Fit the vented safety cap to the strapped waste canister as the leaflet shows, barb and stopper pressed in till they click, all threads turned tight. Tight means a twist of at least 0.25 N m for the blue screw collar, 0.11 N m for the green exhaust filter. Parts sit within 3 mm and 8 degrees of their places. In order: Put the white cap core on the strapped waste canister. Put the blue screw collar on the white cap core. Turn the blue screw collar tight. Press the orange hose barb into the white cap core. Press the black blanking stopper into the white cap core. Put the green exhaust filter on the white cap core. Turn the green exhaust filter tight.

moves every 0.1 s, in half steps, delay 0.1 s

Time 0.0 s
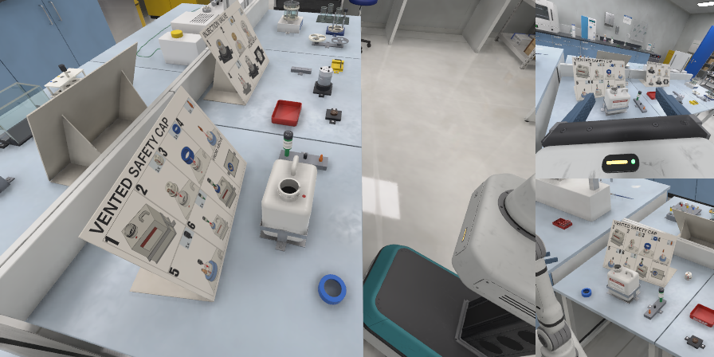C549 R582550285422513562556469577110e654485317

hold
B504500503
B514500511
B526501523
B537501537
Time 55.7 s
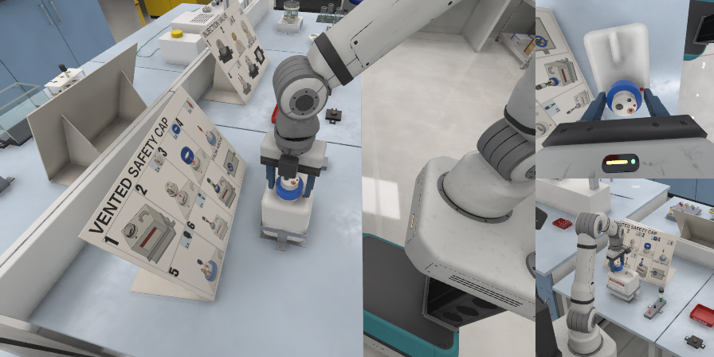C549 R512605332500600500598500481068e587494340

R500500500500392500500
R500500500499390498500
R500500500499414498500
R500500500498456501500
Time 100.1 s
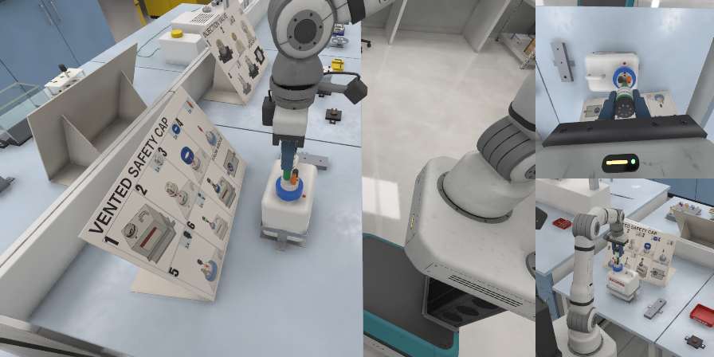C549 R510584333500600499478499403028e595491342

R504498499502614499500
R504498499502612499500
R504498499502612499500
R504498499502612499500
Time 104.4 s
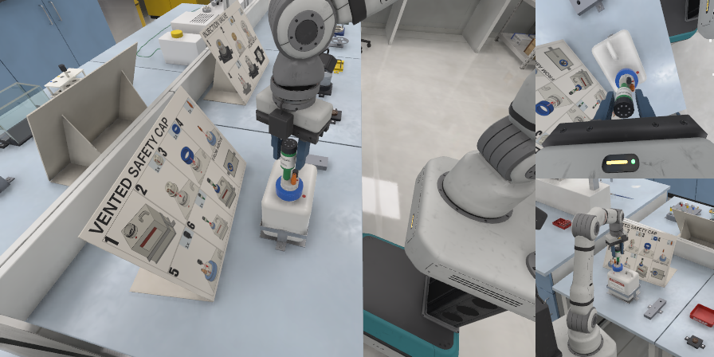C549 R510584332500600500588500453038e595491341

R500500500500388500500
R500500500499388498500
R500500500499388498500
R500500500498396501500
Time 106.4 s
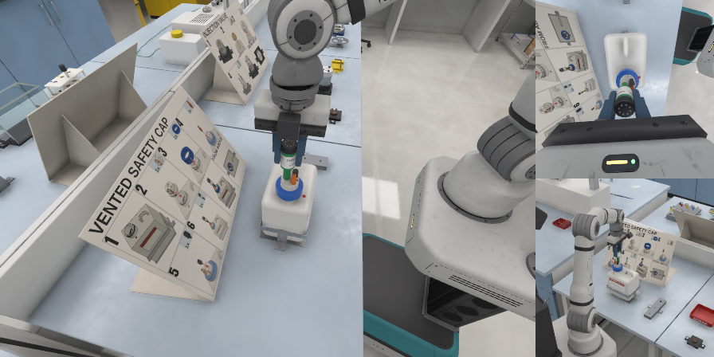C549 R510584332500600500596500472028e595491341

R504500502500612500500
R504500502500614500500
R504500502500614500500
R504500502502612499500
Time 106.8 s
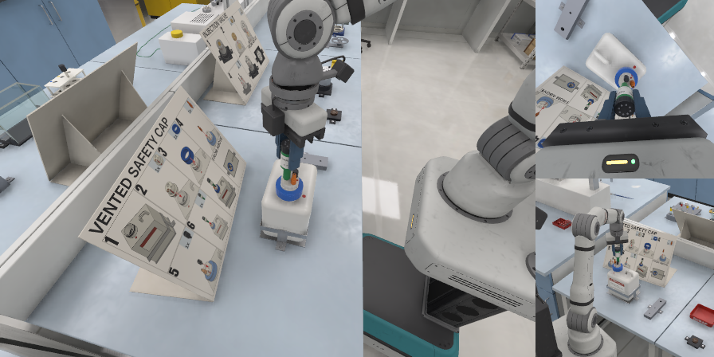C549 R510584332500600499546500411028e595491342

R504500499502612499500
R504500499502614499500
R504500499502614499500
R504500499502612499500
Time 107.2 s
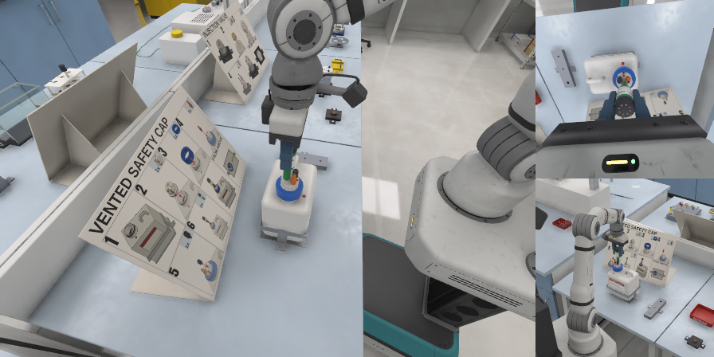C549 R510584333500600499468499405028e595491342

R504500499502612499500
R504500499502612499500
R504500499502614499500
R504500499502614499500
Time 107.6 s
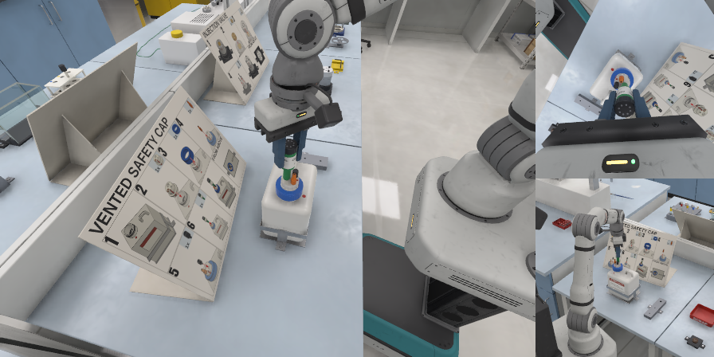C549 R510584333499600499410499457028e595491342

R503500498502612499500
R503500498502612499500
R503500498500614497500
R502500499499614498500
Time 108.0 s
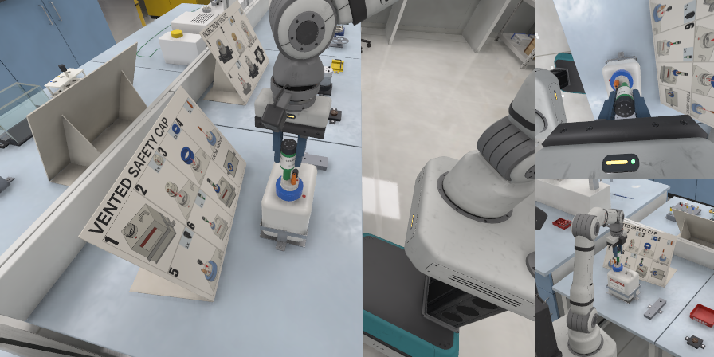C549 R510584333499600500407499536028e595491341

R502500499500612500500
R502500499500604500500
R502500499500568500500
hold
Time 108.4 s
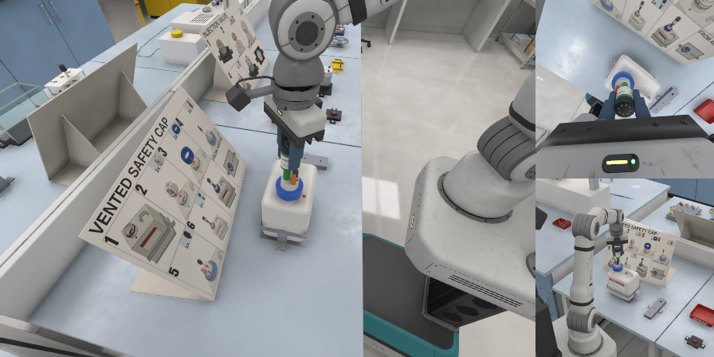C549 R510584333500600500460500592028e595491341

hold
hold
R502500499499500498510
hold
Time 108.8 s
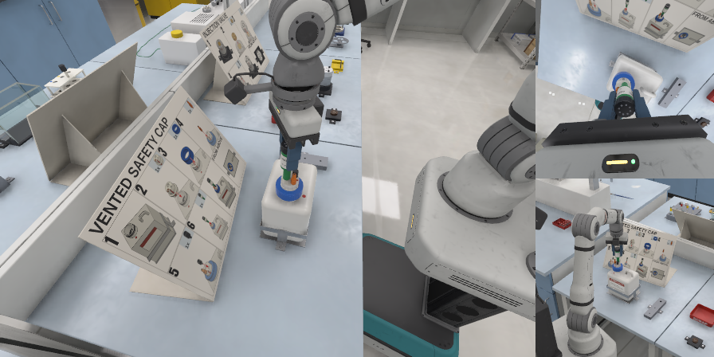C549 R510584333500600500471500596028e595491341

hold
hold
R500500500500476500500
R500500500500434500500
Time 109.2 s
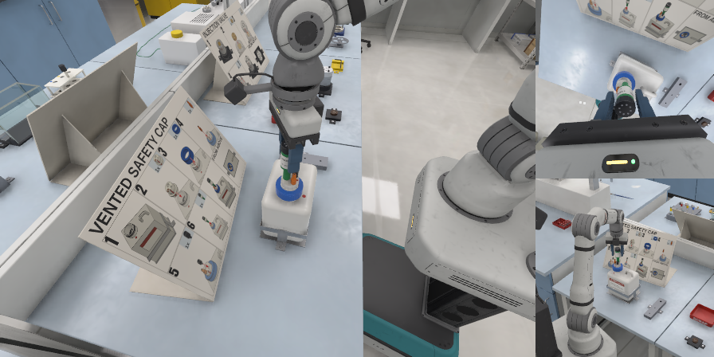C549 R510584332500600500470500595038e595491341

R500500500500404500500
R500500500500392500500
R500500500500390500500
R500498500500390500500
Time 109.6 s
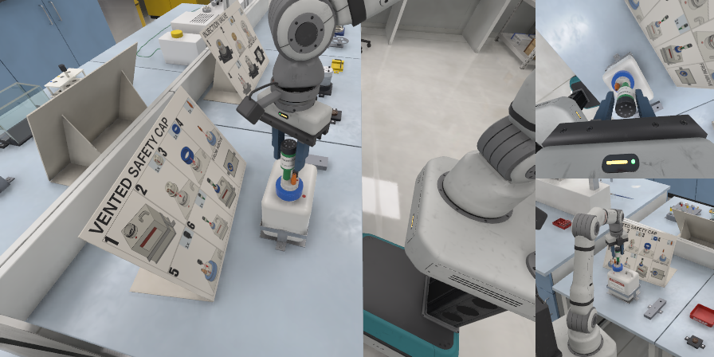C549 R510584332500600500412500547038e595491341

R500498500498392501500
R500500500498392501500
R501500502500392500500
R500500500502390499500
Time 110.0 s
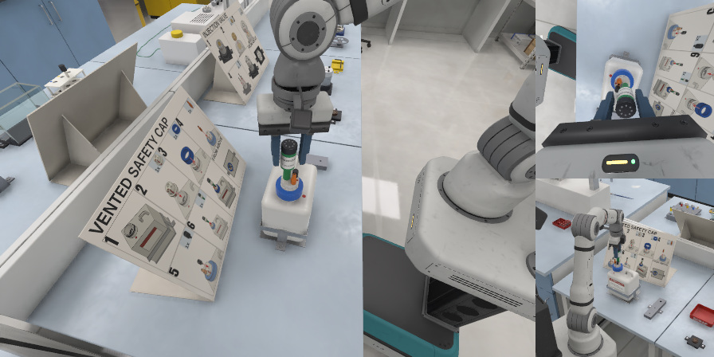C549 R510584332499600500402499481038e596490341

R500500500499390498500
R500500500499390498500
R500500500500392500500
R500500500500392500500
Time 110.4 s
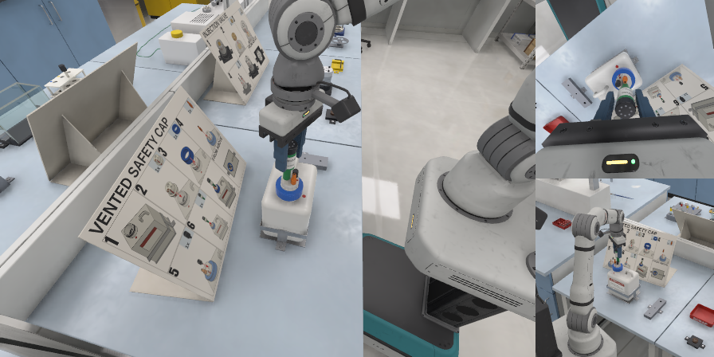C549 R510584333500600500445500417038e595491341

R500500500500390500500
R500500500500390500500
R500498500500390500500
R500498500500392500500
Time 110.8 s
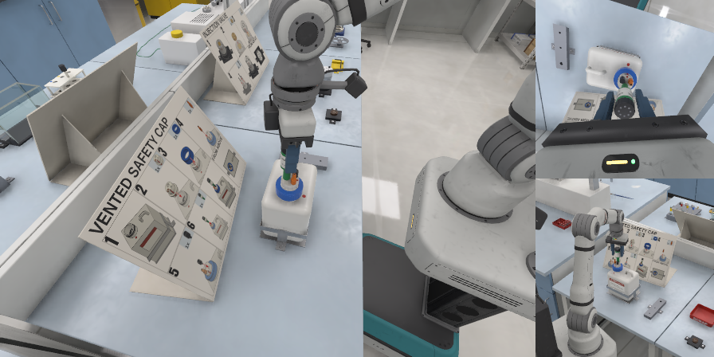C549 R510584332500600500520500402038e595491341

R500500500500392500500
R500500500500392500500
R500500500499390498500
R500500500499390498500
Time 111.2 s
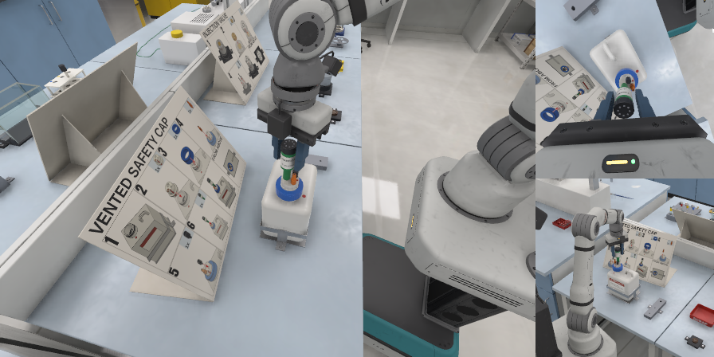C549 R510584332500600500583500444038e595491341

R500500500500390500500
R502498499500392500500
R500498500500414500500
R500500500500456500500
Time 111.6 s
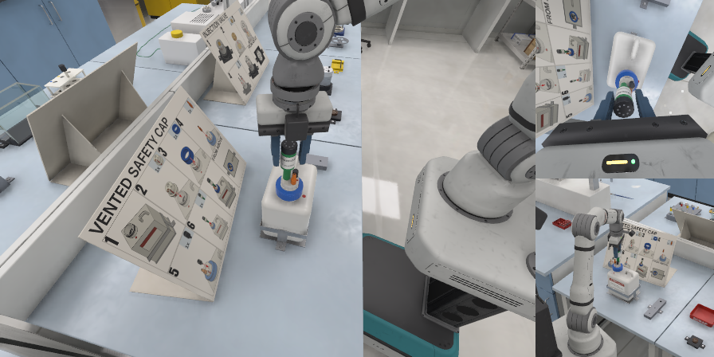C549 R510584332500600500598500518038e595491341

hold
hold
R500500500500500500485
hold
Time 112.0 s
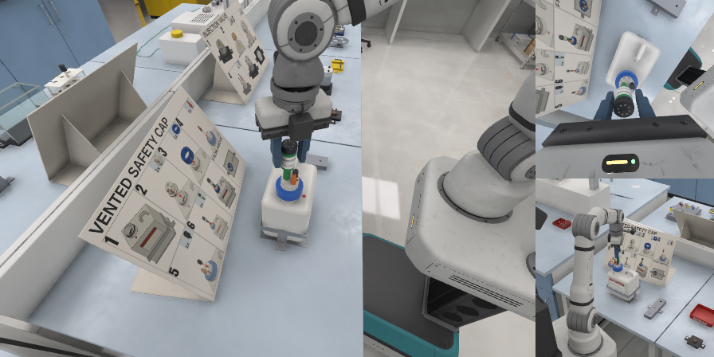C549 R510584332500600500596500529038e595491341

hold
hold
hold
hold
R501498502500524500492
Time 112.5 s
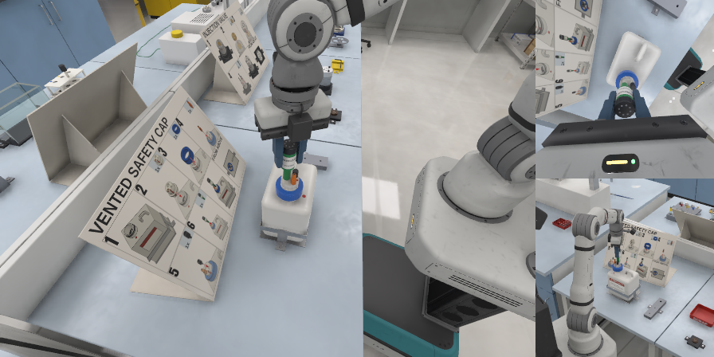C549 R510584332500600500596500529028e595491341

R501498502500566500500
R501498502500598500500
R501498502500608500500
R503498500501610502500
